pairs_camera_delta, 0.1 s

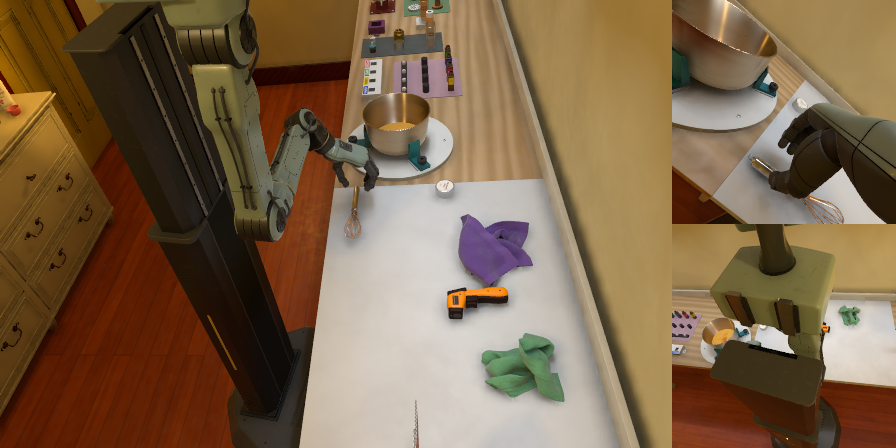R 59 -127 1582, 13 71 69, 99 -11 -8, 41, tips 19 26 148, 28 87 150, 6 86 150, -16 87 146. Base. Camera 1074, -14 -70 -70

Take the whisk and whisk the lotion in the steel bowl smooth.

position x=+3 y=+24 z=+26 rotation rx=+0.2 ry=+0.0 rz=+0.0 grip=-2 thumb thumb_x=+0 thumb_y=+1 thumb_z=+0 index index_x=+0 index_y=-1 index_z=+0 middle middle_x=-1 middle_y=+0 middle_z=+0 ring ring_x=+0 ring_y=-4 ring_z=+0 | base forward=+0 left=+0 turn_left=+0.0
